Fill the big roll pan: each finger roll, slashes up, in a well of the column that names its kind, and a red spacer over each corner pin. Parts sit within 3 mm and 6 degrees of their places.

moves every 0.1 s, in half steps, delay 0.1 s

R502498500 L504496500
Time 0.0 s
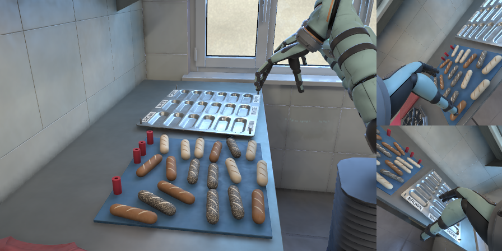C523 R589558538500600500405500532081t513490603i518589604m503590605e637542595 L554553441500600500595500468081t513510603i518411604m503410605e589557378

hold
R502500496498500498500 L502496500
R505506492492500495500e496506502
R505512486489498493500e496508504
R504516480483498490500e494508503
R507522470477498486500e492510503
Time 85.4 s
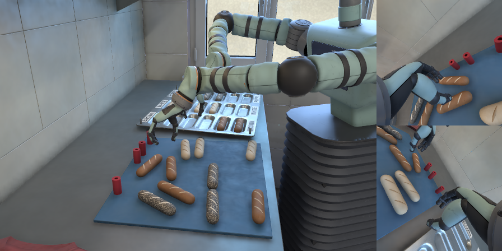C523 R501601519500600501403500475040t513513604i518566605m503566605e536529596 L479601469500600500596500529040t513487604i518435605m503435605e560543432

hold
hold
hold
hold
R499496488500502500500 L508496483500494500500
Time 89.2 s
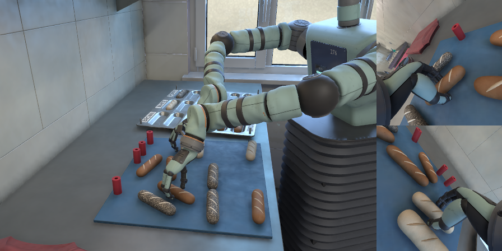C523 R494621492500600500400500497038t513514604i518564605m503565605e531545560 L488620430501600500564500577038t513486605i518436605m503436605e568551417

Rt500504500i500495500m500496500 Lt500495500i500505500m500505500
Rt500504500i500495500m500496500 Lt500496500i500504500m500505500
Ri500494500m500496500 Lt500499500i500504500m500505500
Rt500499500i500500499m500496500 Lt500497500i500501500m500500499
Rt500502500i500498499m500501500 Lt500497499m500499500
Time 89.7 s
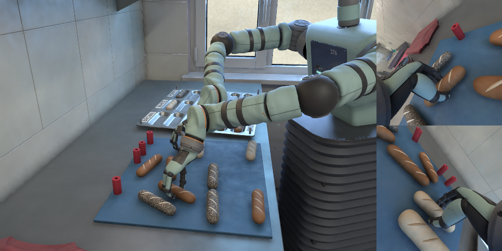C523 R494621492500600500400500497028t513518604i518558606m503559605e531545560 L488620430500600500564500577029t513483605i518442605m503442605e568551417

Rt500503499i500498499m500501500 Lt500495499i500501500m500501500
R502490502 L502492500
R502482502 L502482500
R504464500 L504464502
R504448500 L504448502e496470496
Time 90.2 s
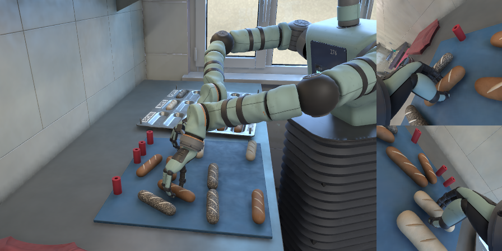C523 R494619492500600500400500497028t513518604i518558605m503560605e531544561 L488618430500600500564500577028t513481604i518441606m503441606e568550417

R502436502 L504434502
R502430502 L502430502
R502438502 L502440500
R502454502 L502456500
R502474500 L502474502
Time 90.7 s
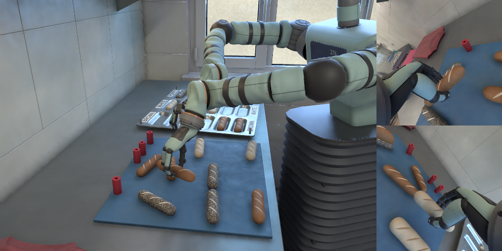C523 R494603492500600500400500497028t513519604i518558605m503560605e531535563 L489603430500600500564500577027t513481604i518441606m503441606e569541414

Re501492492
hold
hold
hold
hold
L504494500
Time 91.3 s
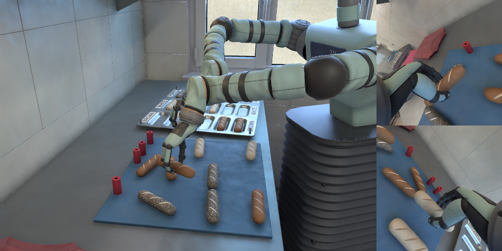C523 R494601492500600500400500497028t513519604i518558605m503560605e531532563 L488601430500600500564500577027t513481604i518441606m503441606e569540414

hold
hold
hold
B500499497
B501497487
B502494473
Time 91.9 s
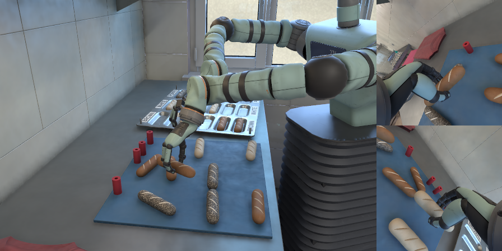C523 R494601493500600500400500497028t513519604i518558605m503560605e531532564 L488601431500600500564500577027t513481604i518441606m503441606e569540414

B503491459
B504488447
B504486438
B504485432
B505484428
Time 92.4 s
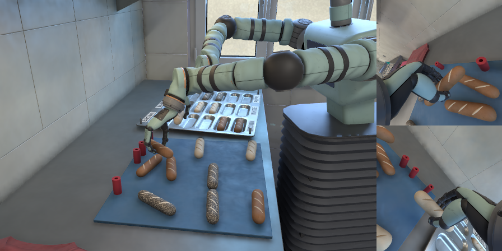C523 R488601523500600500401500514028t513519604i518558605m503560605e537532587 L473601463501600500576499565027t513481604i518441606m503441606e550540433

B505484428
B505484431
B504486437
B503488446
B503490458
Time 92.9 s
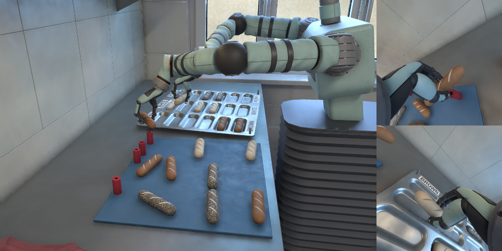C523 R491601571500600500408500540028t513519604i518558605m503560605e555532620 L460601517501600500590500543027t513481604i518441606m503441606e527540468

B502493471
B501497485
hold
hold
hold
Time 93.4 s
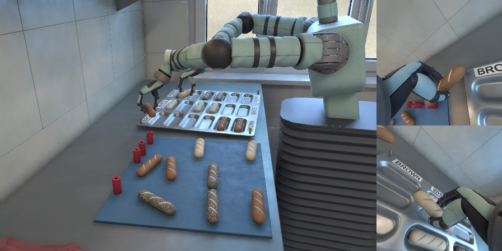C523 R496601588500600500412500548028t513519604i518558605m503560605e564532630 L460601537500600500594500534027t513481604i518441606m503441606e521540482

hold
hold
R501496508500498500500 L507496513500506500500
R501496514500494500500 L508496525500514500500
R500496522500490500500 L510496539500524500500
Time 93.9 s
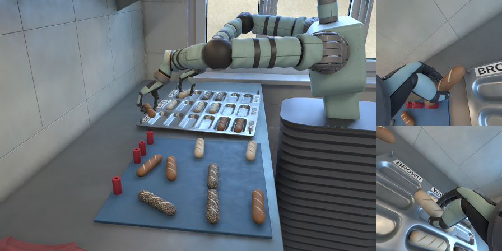C523 R495601588500600500412500547028t513519604i518558605m503560605e564532630 L460601538501600500595500532027t513481604i518441606m503441606e521540482

R499496530500488500500 L513494551500530500500
R499496534500486502500 L517494558500532500500
R499498534500486502500 L517498558500532502500
R499506532500486500500 L517506558502534502500
R499518530500486500500 L515516556502534500500
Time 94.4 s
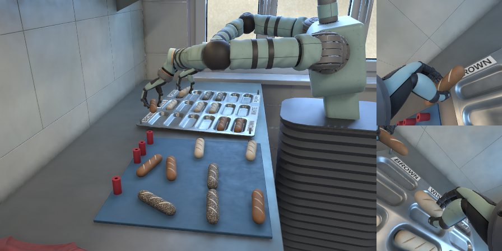C523 R494601596500600500407500537028t513519604i518558605m503560605e568533638 L463601551500600499600500506027t513481604i518441606m503441606e521542487

R497532528500488500500 L513530551500530500500
R498542526500490500500t501502500 L512540545500526500500
R500542520500492500500 L509542533502520500500
R503536512500494500500 L508536521502514500500
R501524506 L505524509
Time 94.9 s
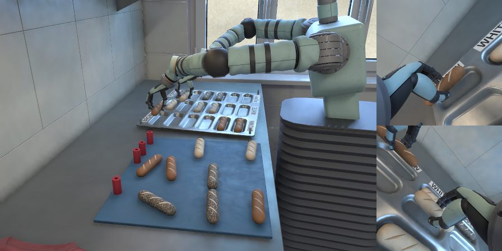C523 R493611604500600500404500527028t513519604i518558605m503560605e570540642 L466611565500600499598499479027t513481604i518441606m503441606e522549494

R502514500 L504514502
R502506498 L502504498
L502500498
hold
hold
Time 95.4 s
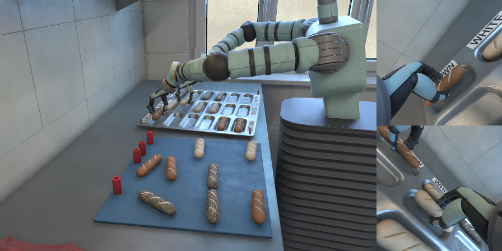C523 R493616604500600500403500525028t513519604i518558605m503560605e570543642 L466615566501600500597499476027t513481604i518441606m503441606e522552495

hold
R504506496500498500500i500498500 L502504496t500498500i500502499
R504514496t500501500 L502512496e501506508
R502516498 L502516498i500501500e503508510
R502512498i500499500 L502514500t500499500
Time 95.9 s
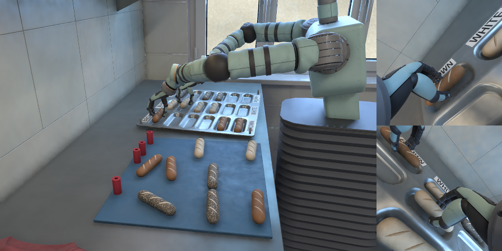C523 R494618604501600500403501525028t513519604i518558605m503560605e570544642 L466618566500600500597500476027t513481605i518442605m503442606e522553496

R502506498t500501500 L504508498m500500499
R502502498t500500499i500501500 L504502498t500501500i500500499m500499500
Rt500499500i500502500m500502500 Lt500501500i500499500m500498500
L502494500t500502500i500497500m500497501
R502496500 Li500498500
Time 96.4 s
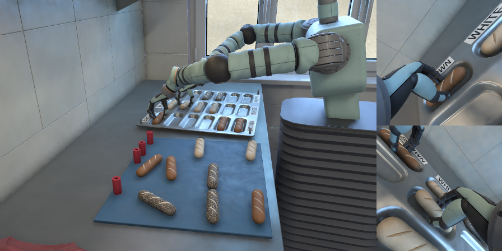C523 R494620604500600500403500525029t513518604i518560605m503559605e570546642 L466620566500600500597500476029t513482605i518441605m503441605e523554496

R502490500t500497500i500502500m500504501 L502490498t500502500i500498500
R502474500t500494500i500504500m500507501e498482500 L502474498t500504500i500495500m500492500
R502454498t500496500i500505500 L502456498m500494499
R502436498m500503500 L504438498m500497499
R504428498 L504426498
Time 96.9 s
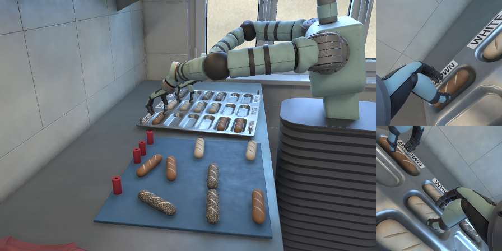C523 R493614604500600500403500525039t513514604i518564605m503566605e570542642 L466613566500600500597500476039t512486605i518435605m503434605e522551495

R504434500 L502436498500502500500
R502450498 L502450500
R500472500 L502472500
Rt500499500
hold
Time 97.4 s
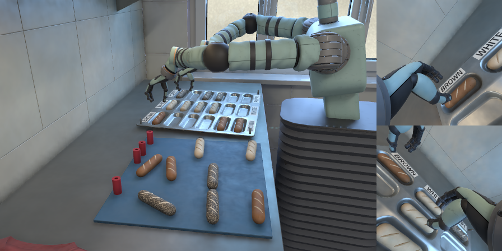C523 R494601604500600500403500525040t513514604i518565605m503566605e572534644 L466601566500600500597500476040t512487605i518435605m503434605e521544493

R502496498
hold
hold
B499503502
B495511508
B489523516
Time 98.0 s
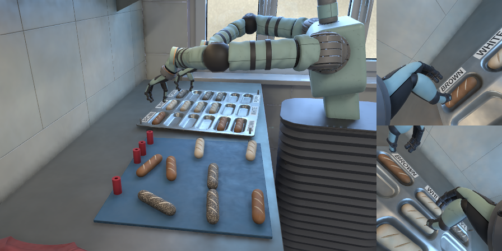C523 R493601603500600500403500524040t513513604i518565605m503566605e572534643 L466601565500600499597500476040t512487605i518435605m503434605e521544492

B483534524
B478543531
B475550536
B473554539
B472554540
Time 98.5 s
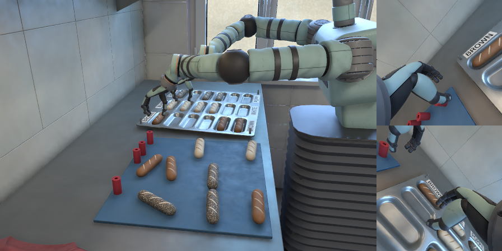C523 R491601561500600500401500513040t513513604i518565605m503566605e565534615 L468601520500600500599500487040t512487605i518435605m503434605e530544459

B473552539
B476548536
B480541530
B484532523
B490521515
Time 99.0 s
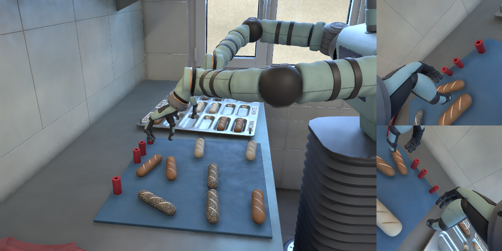C523 R495601513500600501400500500040t513513604i518565605m503566605e561534574 L477601469500600501600500500040t512487605i518435605m503434605e547544416

B496509507
hold
hold
hold
hold
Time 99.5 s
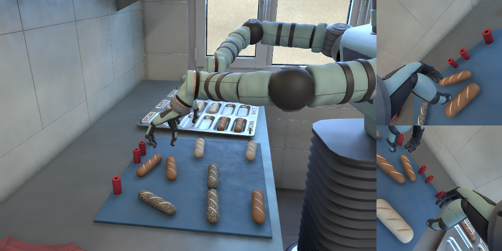C523 R495602508501600500400501498040t513513604i518565605m503566605e560534566 L479601464501600500600499502040t512487605i518435605m503434605e551544408

hold
hold
hold
hold
R515496487500504500500 L508496499
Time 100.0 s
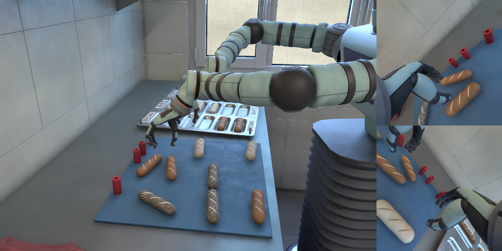C523 R495601507500600500400500498040t513513604i518565605m503566605e560534566 L479601463500600500600500502040t512487605i518435605m503434605e551544407

R529496471500508500500 L514496497500498500500
R540496458500510500500 L520496496500496500500
R547500452500512500500 L522500496500496500500
R538522459500510500500 L518520496500496500500
R524542474500506500500 L512542497
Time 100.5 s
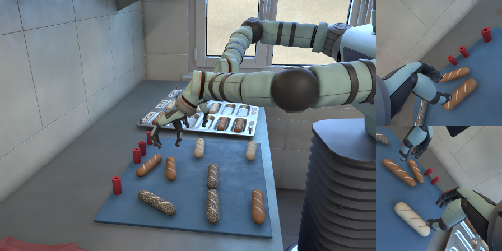C523 R504602498500600500400500507040t513513604i518565605m503566605e559533561 L483602462500600500600500505040t512487605i518435605m503434605e552544405

R513546487500504500500 L508544501
R506536497 L504534500
R504518500 L502518500
R502506502 L504506500
hold
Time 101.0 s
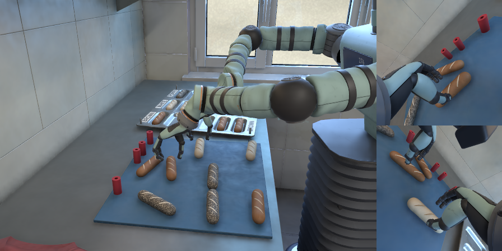C523 R506612495500600500400500509040t513513604i518565605m503566605e557539557 L484612462501600500600499505040t512487605i518435605m503434605e552549405

hold
R502496500
hold
R502498500 L502498500
R504510500 L502510500500498500500
R504524498 L502524498
R502530498 L502530498
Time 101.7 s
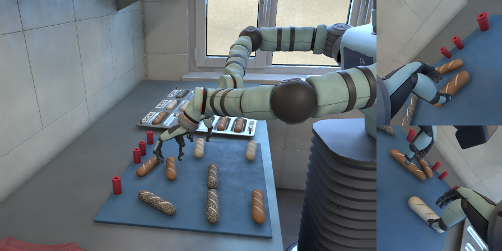C523 R506614495500600500400500509040t513513604i518565605m503566605e557540557 L484614462501600500600499506040t512487605i518435605m503434605e552550406

R502530498 L504530498
R502522500e499514490 L504522500
R504512500t500503500i500497500m500497500 L502510500t500496500i500503500m500503500
R504504500t500505500i500495500m500495500 L502504500t500494500i500505500m500505500
Ri500495500m500495500 Lt500494500
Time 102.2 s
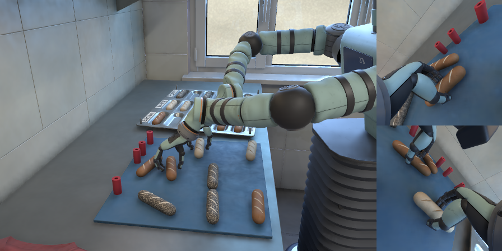C523 R506621495500600500400500509038t513514604i518564605m503565605e557544556 L484620462501600500600499506037t512485605i518436605m503436605e553554407

Rt500504500i500494500m500495500 Lt500495500i500505500m500505500
Rt500504500i500494500m500495500 Lt500495500i500505500m500505500
Ri500494500m500495500 Lt500501500i500499500m500505500
Rt499500500i500498500m500499500 Lt500496499i500501500m501500500
Rt500502499i500498499 Lm500499500
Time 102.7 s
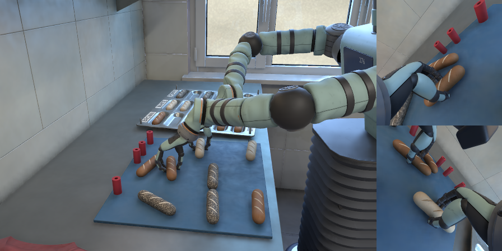C523 R506621495500600500400500509028t513517604i518557606m503558606e557545556 L484621462501600500600499506029t512482605i518440605m503441606e553555407

Lt500494499i500503500m500500499
R502492500t500505499i500497499m500498499 L504490498
R502482500t500505500 L504482498
R502464500 L502464500
R504448500 L502448500
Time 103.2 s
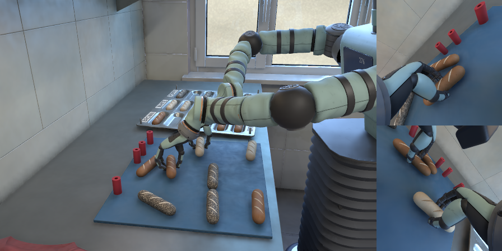C523 R506619495500600500400500509027t513518604i518557605m503558605e557544556 L484618462501600500600499506027t512480605i518440606m503440605e553554407

R502434500 L504436500e494464495
R502430500 L504430500
R502440500 L502440500
R502454498 L502454500
R502474500 L502474500
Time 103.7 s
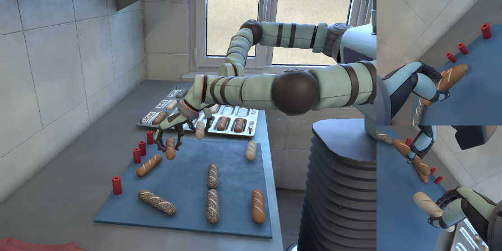C523 R507603495500600500400500509026t513518604i518557605m503558605e558534558 L484603462500600500600500506027t512479605i518441606m503440605e552545404

L502488500
R502496500
hold
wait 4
R504498498
hold
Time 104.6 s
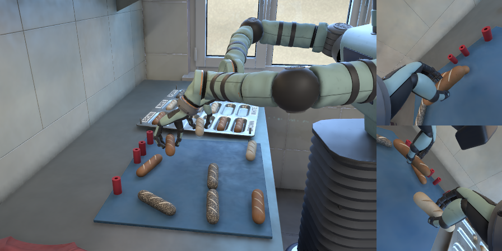C523 R506601495500600500400500509026t513519604i518557605m503558605e558533559 L484601462501600500600499506026t512479604i518441606m503440605e552543404

hold
hold
Lt501497499i500503499 B500498496
B499492485
R502496504 B498483469
B496475454
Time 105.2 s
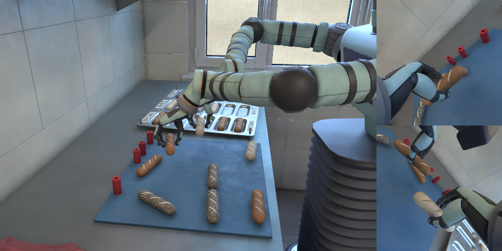C523 R507601498500600500401500511026t513519604i518557605m503558605e560533562 L484601466501600501600499504026t513479604i518441605m503440605e551543407

B495469442
B494466435
B494464433
B495465435
B495469441
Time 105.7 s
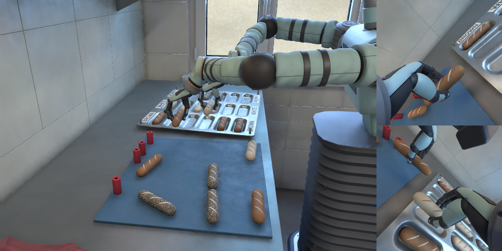C523 R519601547500600499405500532026t513519604i518557605m503558605e584533597 L490601520501600500598499482026t513479604i518441605m503440605e542543447

B496475451
B497481464
B499490480
hold
hold
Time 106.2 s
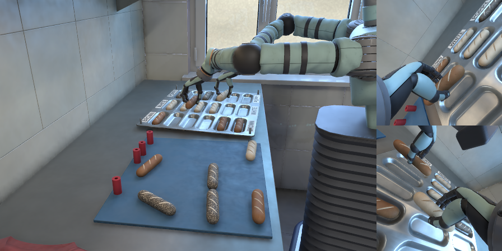C523 R535601580500600499412500547026t513519604i518557605m503558605e607533618 L502601559500600499594499467026t513479604i518441605m503440605e541543478

hold
hold
R506496505500500500500
hold
R502496498
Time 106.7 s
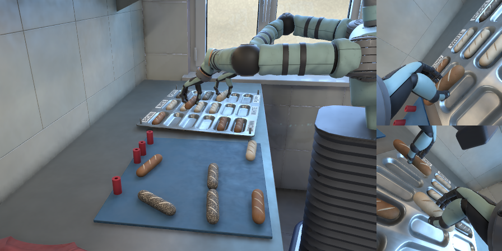C523 R535601579500600500412500547026t513519604i518557605m503558605e607533618 L501601558501600500594499467026t513479604i518441605m503440605e541543478

hold
hold
hold
R511506513500494500500 L519506494500498500500
R520518528500486500500 L535518487500494500500
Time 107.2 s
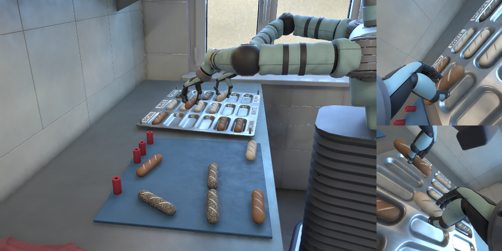C523 R535601579500600500412500547026t513519604i518557605m503558605e607533618 L501601558501600500594499467026t513479604i518441605m503440605e541543478

R526532543500478500500 L550530483500490500500
R530542549500474500500 L558538479500490500500
R526542541500478500500 L550542483500492500500
R518538528500486500500 L533538489500494500500
R509528513 L517528494
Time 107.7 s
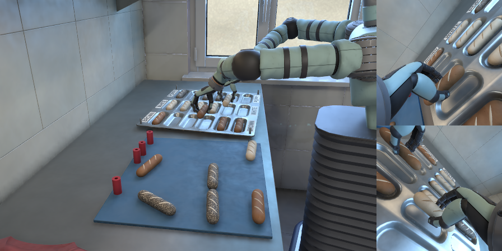C523 R541611589501600500405501530026t513519604i518557605m503558605e616539628 L513610553500600500597500474026t513479604i518441605m503440605e541547474

R504516502 L504516496
L502506498
R502500498
R502498498
hold
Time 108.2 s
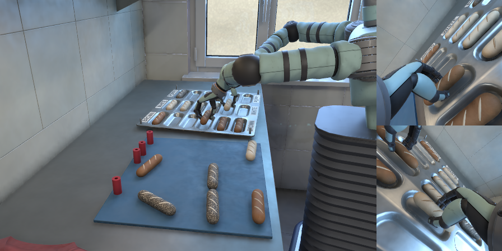C523 R541616591501600500404501527026t513519604i518557605m503558605e617542629 L515616553500600500597500475026t513479604i518441605m503440605e541550474

hold
hold
R502504498 L500506498
R502512496t501502500m500499500 L500514500t500498500i500501500m500501500
R502516498 L502516500500498500500
R502514500t500501500i500499500 L502512500t500499500
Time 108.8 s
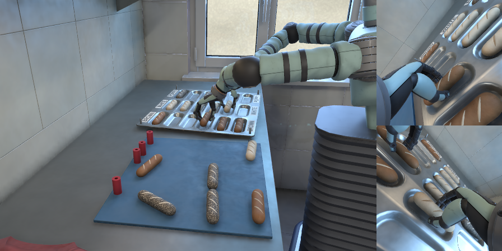C523 R542618591501600500404501528026t513518605i518556605m503557605e617543628 L514618553500600500597500475026t513479604i518441605m503440605e541551475

R502508498t500501500m500500499 L502506498500500500500t500499500i500501500
Rt499500500i500501500m500501500 L502502498t500500499i500500499m500499500
Rt500499500i500502500m500502500 Lt500501500i500499500m500498500
Rt500498500i500502500m500503501 Lt500501500i500498500
R502494498i500502500m500503500 L502494498m500498500
